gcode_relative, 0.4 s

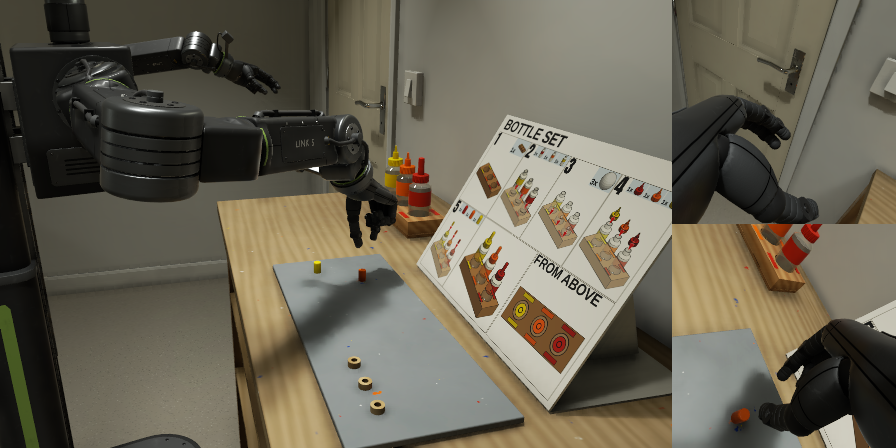R 432 -337 83, 1 1 -100, 92 39 1, 14, tips 13 21 104, 12 58 105, 5 36 62, -8 34 56, -18 33 50. L 520 330 253, 55 -57 -61, -72 -70 0, 57, tips 12 -5 104, 20 -74 105, 5 -74 105, -8 -34 55, -18 -33 50. Base. Camera 3 -1088 406, 42 85 -33, 89 -45 0

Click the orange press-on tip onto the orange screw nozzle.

T1 G91 G1 X-2.7 Y-2.4 Z-5.8 A0.0 B0.0 C0.0 S13.7
